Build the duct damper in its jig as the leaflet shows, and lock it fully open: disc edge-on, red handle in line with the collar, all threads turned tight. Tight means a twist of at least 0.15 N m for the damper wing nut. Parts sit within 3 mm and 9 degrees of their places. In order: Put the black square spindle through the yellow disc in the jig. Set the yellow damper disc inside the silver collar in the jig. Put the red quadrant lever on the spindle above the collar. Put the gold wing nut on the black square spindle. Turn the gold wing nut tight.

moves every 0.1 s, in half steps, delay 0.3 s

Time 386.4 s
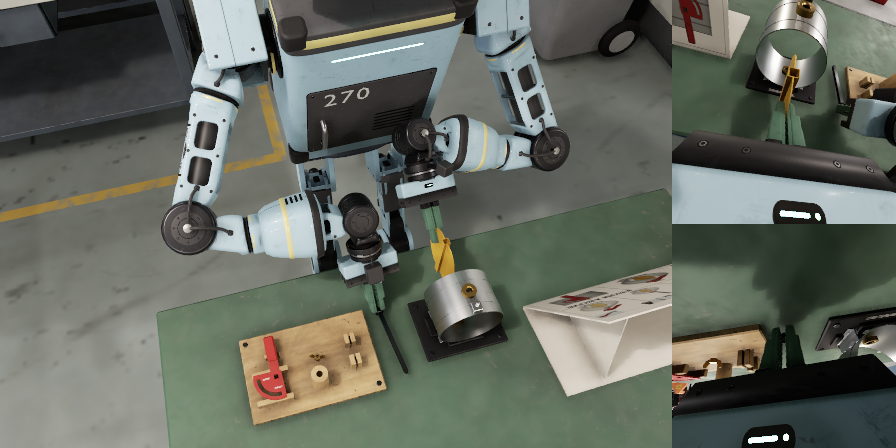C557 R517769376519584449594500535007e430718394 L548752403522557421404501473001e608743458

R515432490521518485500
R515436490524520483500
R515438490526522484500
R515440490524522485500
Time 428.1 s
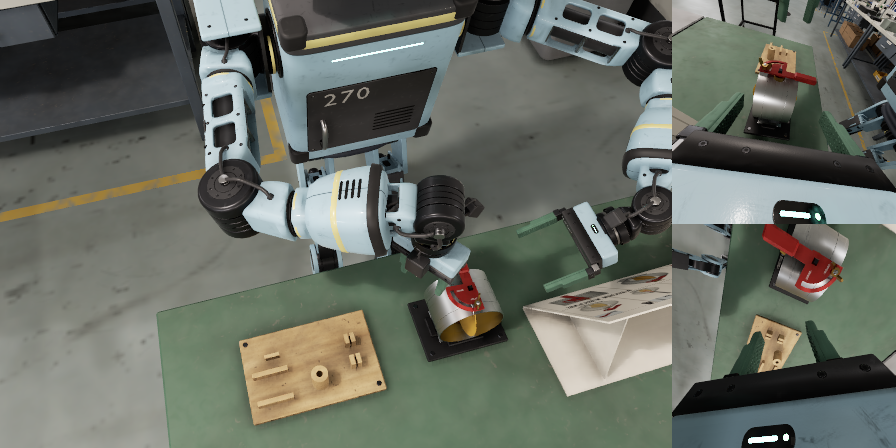C557 R533719366499600500578500437059e459679382 L586731380411540478476500597106e648686464

hold
hold
hold
hold
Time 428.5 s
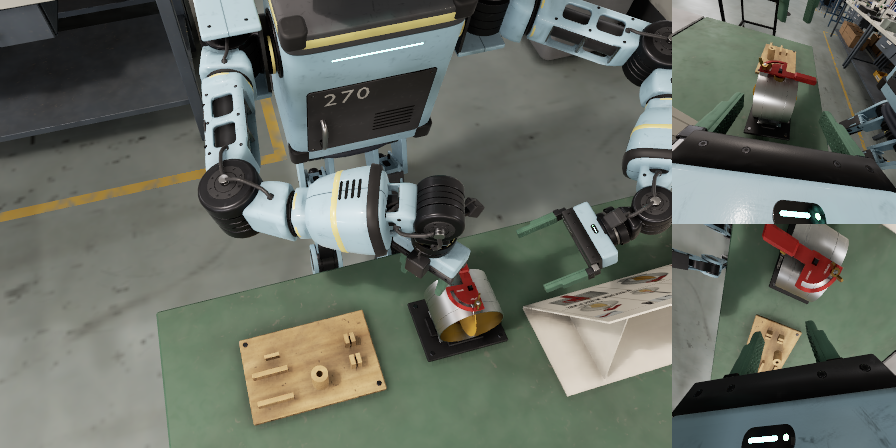C557 R533719366499600500578500437059e459679382 L586731380411540478476500597106e648686464

done
